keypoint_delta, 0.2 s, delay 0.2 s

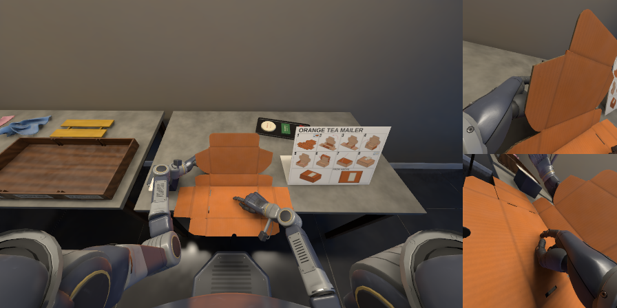R 72 739 262, -22 96 20, -70 -30 65, 0, tips 33 78 94, 29 115 119, 5 40 64, -9 37 59, -22 37 54. L -95 642 437, 87 49 -5, -11 10 -99, 0, tips 33 -78 94, 29 -110 121, 5 -40 64, -10 -38 59, -22 -38 54. Base. Head 0 52. Camera 1526, 0 78 62, 100 0 0

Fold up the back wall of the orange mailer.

R498507500507502494507503495t500500500i498483506m500499500r500500500l500500500 L498448474452552473466546467t500500500m500499499r500500499l500500501 B500500500
